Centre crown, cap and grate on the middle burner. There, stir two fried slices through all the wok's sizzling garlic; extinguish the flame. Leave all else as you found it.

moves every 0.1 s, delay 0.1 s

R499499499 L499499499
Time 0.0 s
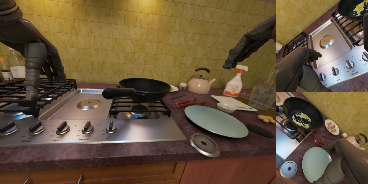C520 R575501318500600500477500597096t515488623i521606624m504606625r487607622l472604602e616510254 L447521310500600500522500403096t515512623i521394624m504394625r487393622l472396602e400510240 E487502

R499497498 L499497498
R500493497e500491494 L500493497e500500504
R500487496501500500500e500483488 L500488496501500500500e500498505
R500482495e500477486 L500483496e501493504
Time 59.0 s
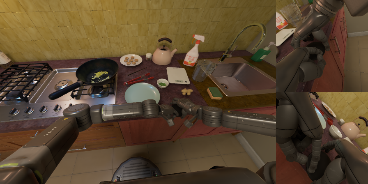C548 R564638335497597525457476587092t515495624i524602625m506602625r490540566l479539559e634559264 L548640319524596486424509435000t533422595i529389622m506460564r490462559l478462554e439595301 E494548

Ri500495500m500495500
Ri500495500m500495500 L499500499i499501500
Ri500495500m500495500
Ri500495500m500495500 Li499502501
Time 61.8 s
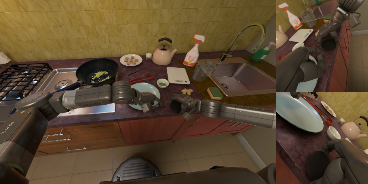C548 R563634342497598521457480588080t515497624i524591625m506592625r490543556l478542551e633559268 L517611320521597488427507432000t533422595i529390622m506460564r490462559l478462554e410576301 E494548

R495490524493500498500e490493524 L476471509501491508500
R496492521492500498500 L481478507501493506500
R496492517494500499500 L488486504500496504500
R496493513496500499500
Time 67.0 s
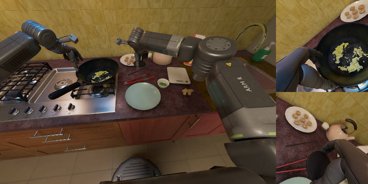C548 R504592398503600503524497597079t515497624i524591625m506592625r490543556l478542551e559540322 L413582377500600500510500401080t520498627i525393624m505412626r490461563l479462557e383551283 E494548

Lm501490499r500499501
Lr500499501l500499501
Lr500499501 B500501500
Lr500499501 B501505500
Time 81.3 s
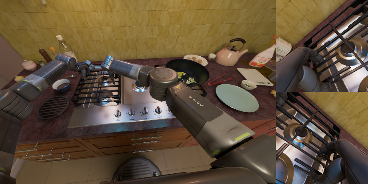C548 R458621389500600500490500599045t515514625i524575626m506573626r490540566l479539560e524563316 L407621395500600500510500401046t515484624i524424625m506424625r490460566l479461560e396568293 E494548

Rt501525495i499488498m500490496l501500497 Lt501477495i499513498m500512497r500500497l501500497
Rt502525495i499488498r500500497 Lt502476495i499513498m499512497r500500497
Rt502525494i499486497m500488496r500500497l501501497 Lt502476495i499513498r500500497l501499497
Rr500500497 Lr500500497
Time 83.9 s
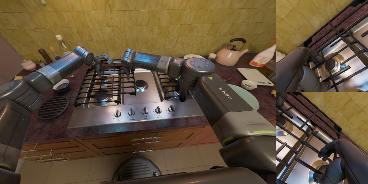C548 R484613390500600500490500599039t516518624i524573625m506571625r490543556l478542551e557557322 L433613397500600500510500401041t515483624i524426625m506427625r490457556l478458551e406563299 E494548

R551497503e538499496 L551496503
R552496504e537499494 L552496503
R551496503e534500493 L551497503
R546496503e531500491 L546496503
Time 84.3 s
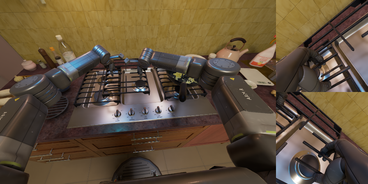C548 R509614393500600500490500599039t516518624i524573625m506571625r490543556l478542551e575556320 L457613399500600500510500401041t515483624i524426625m506427625r490457556l478458551e419563306 E494548

R541499502e525501492 L541498502
R533500501e519502493 L533500500
R526500501e513502495 L526500500
R517500499e509501496 L517500499
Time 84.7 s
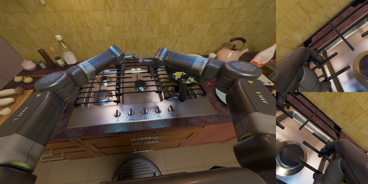C548 R526615395500600500490500599039t516518624i524573625m506571625r490543556l478542551e587557316 L475614401500600500510500401041t515483624i524426625m506427625r490457556l478458551e434563309 E494548

R511499499 L510499499
L504498498
R501496498
hold
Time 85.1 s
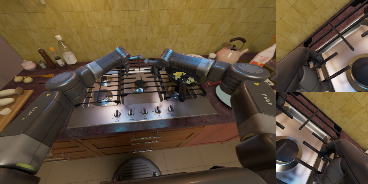C548 R532616395500600500490500599039t516518624i524573625m506570625r490543556l478542551e591557314 L481616402500600500510500401041t515483624i524426625m506427625r490457556l478458551e440563310 E494548

hold
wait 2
R498495498 L497496497
R497494497
L497496497
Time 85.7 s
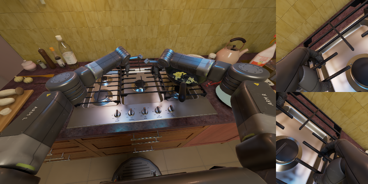C548 R532616395500600500490500599039t516518624i524573625m506570625r490543556l478542551e591557314 L481616402500600500510500401041t515483624i524426625m506427625r490457556l478458551e439563310 E494548

hold
hold
R500496498
R500498498 L499497497
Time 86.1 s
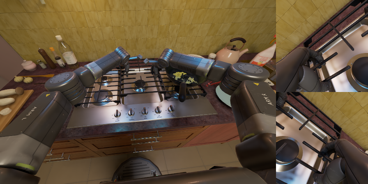C548 R532616395500600500490500599039t516518624i524573625m506570625r490543556l478542551e591557314 L480616402500600500510500401041t515483624i524426625m507427625r490457556l478458551e439564310 E494548

R499500498 L498499497
R498503497 L498503497500500501500
R498506497 L498505497
R499509498 L498509497
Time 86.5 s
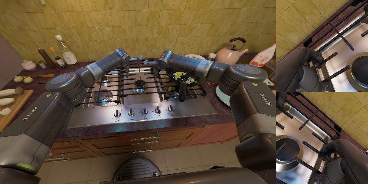C548 R531618395500600500490500599039t516518624i524573625m506570625r490543556l478542551e590558314 L480618402499600500510500401041t516483624i524426625m507427625r490457556l478458551e439564310 E494548

R499511498500500501500 L498511497
R499512498 L498512497
R499512498 L499511497
R499510498 L499510497
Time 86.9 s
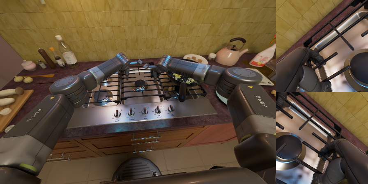C548 R531624395499600499490500599039t516518624i524573625m506570625r490543556l478542551e590562314 L480624401499600500510500401041t516483624i524426625m507427625r490457556l478458551e440568309 E494548

R499508497 L499508497
R499504498 L499505498
R500503498 L499503497
R500501498 L499500497
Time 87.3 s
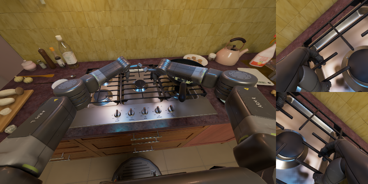C548 R531630395499600499490500599039t516518624i524573625m506570625r490543556l478542551e589565314 L480630401499600500510500401041t516483624i524426625m507427625r490457556l478458551e442570309 E494548

R499499498 L499499497
R499499498
hold
hold
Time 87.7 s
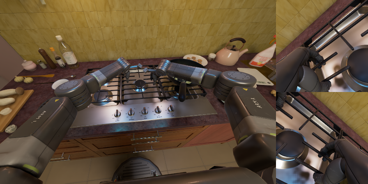C548 R531631395499600500490500599038t516518624i524573625m506570625r490543556l478542551e589565315 L480631402499600500510500401041t516482624i524426625m507427625r490457556l478458551e442571309 E494548

R499496499 L499496498
hold
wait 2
R499499498t501515498i499492499m500495499 L499499498t501485497i499508498m500506498
Rt500503500i500498500m500499500 Lt500497500i500501500m500501500
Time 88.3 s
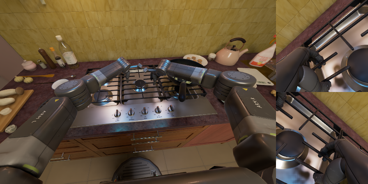C548 R531631395499600499490501599038t516518624i524573625m506570625r490543556l478542551e589565315 L480630402499600499510499401041t516483624i524426625m506427625r490457556l478458551e442571309 E494548

Rt500499500i500501500m500501500 Lt500501500i500499500m500499500
Rt500499500i500501500m500501500 Lt500501500i500499500m500499500
Rt500499500i500501500m500501500 Lt500501500i500498500m500499500
Rt500498500i500502500m500502500 Lt500502500i500498500m500498500
Rt500493500i500507500m500510500r500498502l500499502 Lt500507500i500493500m500491500r500502502l500501502
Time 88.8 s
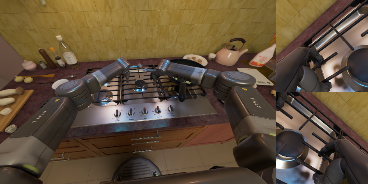C548 R531631395499600500490500599044t515515624i524575625m506573625r490543556l478542551e588565315 L480631402499600500510500401046t516485625i524423625m507425626r490457556l478458551e443571309 E494548

Rt500489500i500512500m500515500r500499504l500499503 Lt500511500i500489500m500486500r500501504l500501503
Rt500492500r500498507l501497504 Lt500508500m500489500r500502507l501503504
Rl501499505 Lr500500505l501501505
Rr500500504 Lr500500502
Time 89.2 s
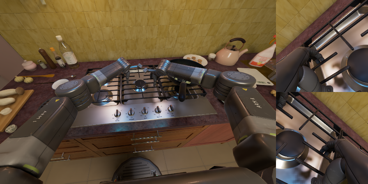C548 R531631395499600500490500599066t515506624i524587626m506587625r490541561l478539554e588565315 L480631402499600500510500401068t515495625i524413625m507412626r490459561l478461554e443571309 E494548

Ri499501500r500500502l500500503 Lr500500502l501500503
R499496499r500500502 L499497498r500500502l500500502
R499492499l500500502 L498493498l500500502
R499485498r500499501 L498486498t500499500r500500502
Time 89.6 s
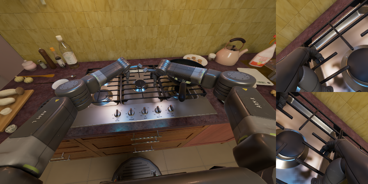C548 R531630395499600500490500599068t515505624i523588626m506588625r490541565l478539558e588565315 L480630402499600500510500401069t515495625i524412625m507411626r490458564l478461558e443571309 E494548

R499477497r500499501 L497479496r500501501
R499468496 L495474492r500501501
R498461493 L489472485
R497454490e505477500 L484472478
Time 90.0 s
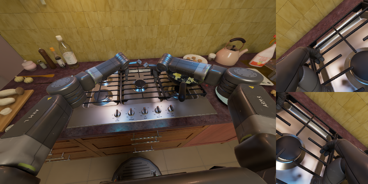C548 R531622395499600500490500599068t515505624i523588626m506588625r490540566l478539559e590562315 L479623401499600500510500401068t515495625i524412625m507411626r490459565l478461559e438568310 E494548

R497450487 L478474470
R498449485 L474475464
R500451482500498499500 L472475462e452488485
R505455481500495499500 L472476461
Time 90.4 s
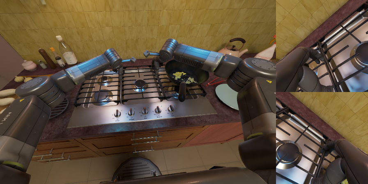C548 R530599389499600500489500599068t515505624i523588626m506588625r490540566l478539559e594552314 L469611387499600501510501401068t515495625i524412625m507411626r490459566l478461559e419565306 E494548

R511463479499491500500 L472477461
R516471478499488500500 L472478461
R521478476500485500500e527491480 L472481460
R523483475501483499500e527495479 L471483460
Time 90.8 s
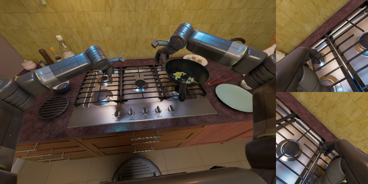C548 R535586382500600500478500598068t515505624i523588626m506588625r490540566l478539559e602546309 L459602374499600501510501401068t515495625i524412625m507411626r490459566l478461559e400560298 E494548

R523488476501482497500e525499479 L469484459
R520492479502482496500 L469484460
R518498481502483494500 L469487460
R516500483503484492500 L469486460
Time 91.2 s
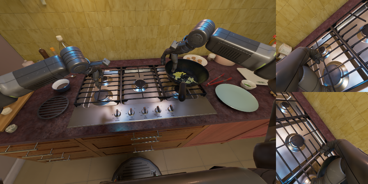C548 R544581372503600502453500588068t515505624i523588626m506588625r490540566l478539559e613545299 L446595357499600501510501401068t515495625i524412625m507411626r490459566l478461559e385558285 E494548

R515502483504485491500 L468487459
R514503483504485491500 L469486459
R515504484504485490500 L469486459
R515504484505485490500 L470486461
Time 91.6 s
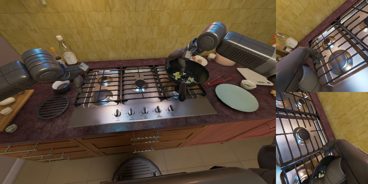C548 R552582365516598511432503573068t515505624i523588626m506588625r490540566l478539559e620546293 L431589338499600501510501401068t515495625i524412625m507411626r490459566l478461559e373556268 E494548

R515504484505484491500 L472487464499500499500
R516504484504484491500 L476489469
R516504484504485491500 L482491476
R515504485504485491500 L488494484
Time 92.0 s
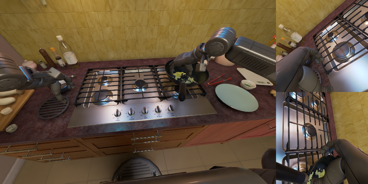C548 R560584359526594523418509556068t515505624i523588626m506588625r490540566l478539559e625548287 L420584324500600500510500401068t515495625i524412625m507411626r490459566l478461559e365553249 E494548

R514504486504486491500 L495497492
R513504488503488493500
R510503491502491494500 L500499501
R506501494501494496500
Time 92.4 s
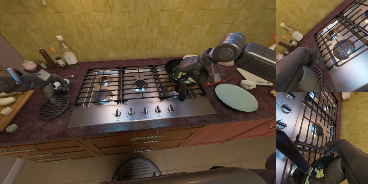C548 R566586354531589533410516540068t515505624i523588626m506588625r490540566l478539559e629549280 L418583320500600500510500401068t515495625i524412625m507411626r490459566l478461559e364552243 E494548

R503500497501497498500
hold
hold
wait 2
L500500500
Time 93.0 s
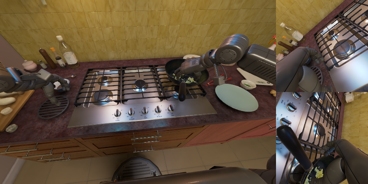C548 R567586353532588536409518536068t515505624i523588626m506588625r490540566l478539559e630549277 L418583321500600500510500401068t515495625i524412625m507411626r490459566l478461559e364552243 E494548

R500500501 L501501502
R501500502
L501500501
R500500500
hold
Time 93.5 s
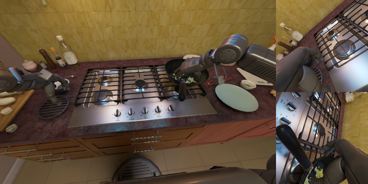C548 R567586353532588536409518537068t515505624i523588626m506588625r490540566l478539559e630549278 L418584321500600500510500401068t515495625i524412625m507411626r490459566l478461559e364553244 E494548

hold
Rt500499500i500502500m500501500
Rt500495500i500507500m500504500r500499506l501499503
Rt500489500i499511500m499510500r499502529l502496516
Rt500485499i498511500m498515500r496534553l499514542
Rt500488499i498510499m498514500r497556548l493549544
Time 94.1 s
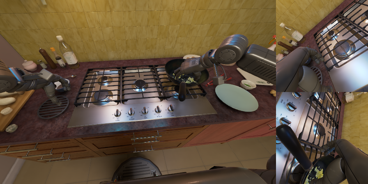C548 R567586353532588536409518537079t515500624i523595626m506592626r490538576l480537565e630549278 L418584321500600500510500401068t515495625i524412625m507411626r490459566l478461559e364553244 E494548

Rr499561523l492563525
Ri499503499l494547501
Rr500517498l499520494
Rr500506499l500508496
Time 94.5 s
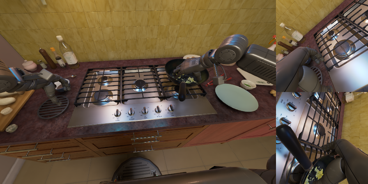C548 R567586353532588536409518537096t515488623i521604625m504606626r488601623l472596607e630549278 L418584321500600500510500401068t515495625i524412625m507411626r490459566l478461559e364553244 E494548

Rl500507496
R501500500t500509501i500496501m500496499r500495500l500494503
R501503500t500514501i500490501m500490499r500489500l500490505
R502507501t500515501i500488501m500488500r500489500l500490505
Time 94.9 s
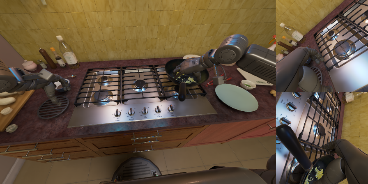C548 R567586353532588536409518537096t515490624i521605625m504605625r488605622l472601604e630549278 L418584321500600500510500401068t515495625i524412625m507411626r490459566l478461559e364553244 E494548

R503511502t500513500i500488500m500487500r500489500l500489503
R504514503500499500500t500513500i500489500m500487501r500489500l500489501
R504516503t500507500i500489500m500488500r500489500l500494500
R504517503500499500500t500506500i500490500m500489500r500489500l500496500
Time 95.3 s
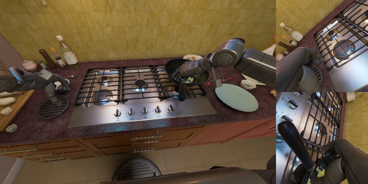C548 R568590354532588536409518536069t515507624i521590626m504591625r488592622l472587609e630551277 L418584321500600500510500401068t515495625i524412625m507411626r490459566l478461559e364553244 E494548

R503517504i500496500m500495500r500495500
R503517503t500501500m499500500r500496500e501500500
R503516503t500512498i500494499m500497499
R503514503t500499500i500499500m500499500
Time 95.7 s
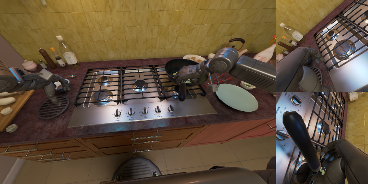C548 R569599356531588536408519535051t515514624i521580626m504580625r488581622l472581609e630552277 L418584321500600500510500401068t515495625i524412625m507411626r490459566l478461559e364553244 E494548

R503514502500499500500t500509499i500494500m500496500
R502514501t500496501i500501501m500500501
R502514501i500501500
R502513502m500501500
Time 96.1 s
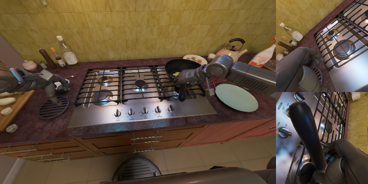C548 R571605357531588536408518534042t515520624i521576626m504577625r488579622l472581610e630553277 L418584321500600500510500401068t515495625i524412625m507411626r490459566l478461559e364553244 E494548

R502512502
R501510502t500499500
R501508501
R500505500
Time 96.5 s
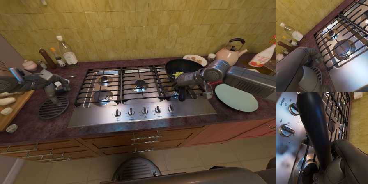C548 R571610358531588536408518534047t515516625i521579625m504578625r488579622l472581610e630555277 L418584321500600500510500401068t515495625i524412625m507411626r490459566l478461559e364553244 E494548

hold
hold
R500499500t500502500i500498500m500498500r500498500
Rt500505500i500495500m500495500r500495500l500496500
Rt500505500m500495500r500495500
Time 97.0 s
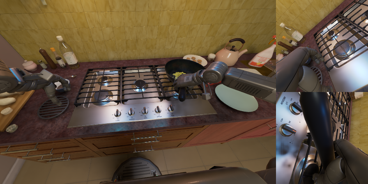C548 R571612358531588536408518534048t515516625i521579625m504578625r488579622l472581610e630555277 L418584321500600500510500401068t515495625i524412625m507411626r490459566l478461559e364553244 E494548

Rt500505500i500495500m500495500r500495500l500496500
Rt500504500i500495500m500495500r500494500l500496500
Rt500504500i500495500m500495500r500494500l500496500
Rt500504500i500495500m500495500r500494500l500496500
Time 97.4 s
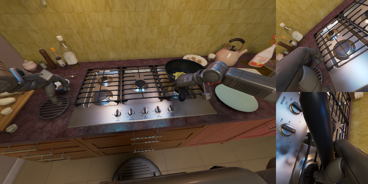C548 R571612358531588536408518534036t515521625i521573625m504572625r488573622l472577610e630555277 L418584321500600500510500401068t515495625i524412625m507411626r490459566l478461559e364553244 E494548

Rt500505500i500495500m500495500r500494500l500495500
Rt500505500i500495500m500495500r500494500l501495500
Rt500505500i500495500m500495500r500499500l501495500
Rt500505500i500494500m500495500r500500499l500495500
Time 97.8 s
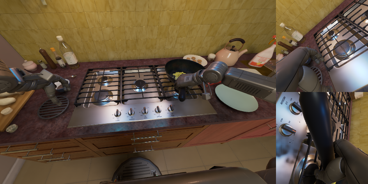C548 R571612358531588536408518534023t515527625i521565626m504565625r488566622l472570610e630555277 L418584321500600500510500401068t515495625i524412625m507411626r490459566l478461559e364553244 E494548

Rt500505500i500494500m500495500l500495500
Rt500505500i500494500m500494500l500494500
Rt500505500i500494500m500500499l500494500
Ri500494500m500501499l500494500
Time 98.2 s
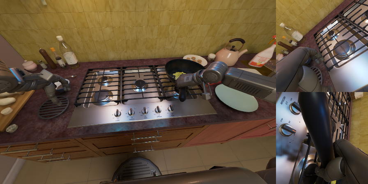C548 R571612358531588536408518534011t516533625i521558626m504560626r488566622l472563610e630555277 L418584321500600500510500401068t515495625i524412625m507411626r490459566l478461559e364553244 E494548

Rt500504499i500497499m500497499l500493500
Rt501520493i500489496m500492498r500498500l500494500
Rt504534484i499482492m500488496r500496499
Rt505539479i499481490m501487494r500495499l502496499
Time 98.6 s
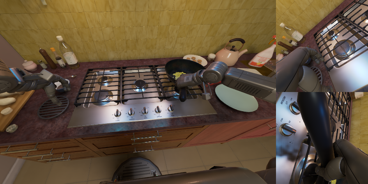C548 R572613358531588536408519534007t516535625i521554625m504559626r488566621l471556610e630555277 L418584321500600500510500401068t515495625i524412625m507411626r490459566l478461559e364553244 E494548

Rt504534481r500494498l503496498
Rt503531483i499484492
Rt504530485r501494498l504496498
Ri500484493l504497499
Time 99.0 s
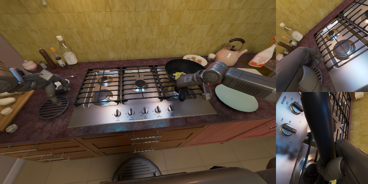C548 R571613358531588536408518534000t516541622i520551623m505555625r487564621l471554609e630555277 L418584321500600500510500401068t515495625i524412625m507411626r490459566l478461559e364553244 E494548

hold
hold
R500496499502500500500
R500494500503500499500
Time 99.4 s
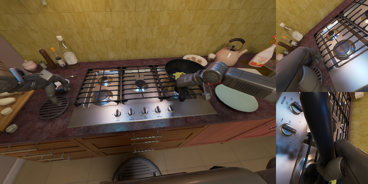C548 R571613358531588536408519534000t516541622i521551623m505555625r488564621l471553609e630555277 L418584321500600500510500401068t515495625i524412625m507411626r490459566l478461559e364553244 E494548

R500492500504500498500
R500489500506500498500t502530484i499486493l504497499
R500488500507501498500
R499487499508501497500
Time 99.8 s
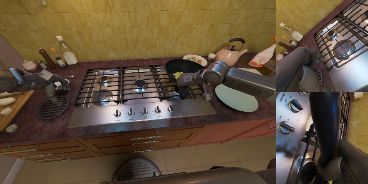C548 R572610358533585541408519535000t515541622i519551623m505556625r488565622l471554610e630555276 L418584321500600500510500401068t515495625i524412625m507411626r490459566l478461559e364553243 E494548

R499485499508500497500t504529485i502486494r500492497l506496498
R499484499509500497500
R499485500509500497500
R500488500509500496500m499488493l503499499
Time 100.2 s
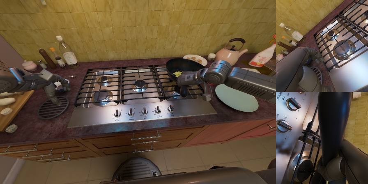C548 R572607358535582545409519537000t516541622i518552623m505557625r487566622l472553609e631554275 L418584321500600500510500401068t515495625i524412625m507411626r490459566l478461559e364553243 E494548

hold
hold
R499495499
Rt502528486r501491497l504500499
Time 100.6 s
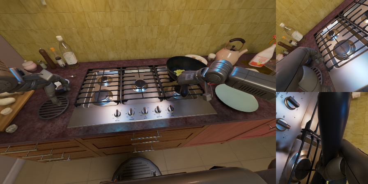C548 R572606359536581546409519537000t516541622i518552623m504557625r487566622l472553609e631554274 L418584321500600500510500401068t515495625i524412625m507411626r490459566l478461559e364553243 E494548

R498495498
R493495499
R486494499507501498500r501491496l503501500
R479494500507502498500
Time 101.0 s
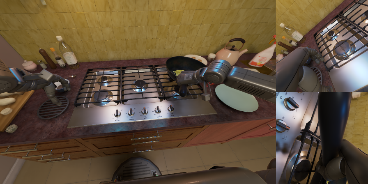C548 R570606359536581546409519537000t516541622i518552623m504557625r488566622l472553608e630554275 L418584321500600500510500401068t515495625i524412625m507411626r490459566l478461559e364553243 E494548

R474494500506503497500
R467493501508503496500e486500525
R462493501508504496500
R458493501507504497500t501528486l502500500
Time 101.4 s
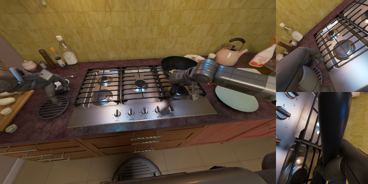C548 R558605360538580545411519542000t516541622i518552623m504557625r488566621l472554608e626554284 L418584321500600499510500401068t515495625i524412625m507411626r490459566l478461559e364552243 E494548

R457495501506504497500
R457495502508504496500
R457495502508505496500e465502535
R456494501507505497500t501527487m500487493l502499499e461499534
